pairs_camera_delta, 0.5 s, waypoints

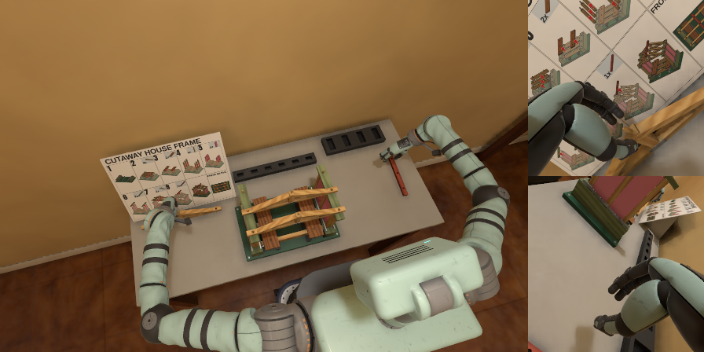R 493 -68 1183, 2 42 91, -99 16 -5, 32, tips 12 17 105, 18 62 105, 4 62 106. L -329 130 1131, 2 42 91, 25 88 -41, 31, tips 13 -17 104, 18 -61 106, 3 -62 105. Base. Camera 1175, -2 -42 -91

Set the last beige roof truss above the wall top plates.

R: position x=+0 y=+0 z=+0 grip=+1 thumb thumb_x=+0 thumb_y=+0 thumb_z=+0 index index_x=+0 index_y=+0 index_z=+0 middle middle_x=+0 middle_y=+0 middle_z=+0 | L: position x=+1 y=+11 z=+29 rotation rx=+0.1 ry=-0.1 rz=+0.0 grip=+1 thumb thumb_x=+0 thumb_y=+0 thumb_z=+0 middle middle_x=+0 middle_y=-1 middle_z=+0 | base forward=+0 left=+0 turn_left=+0.0
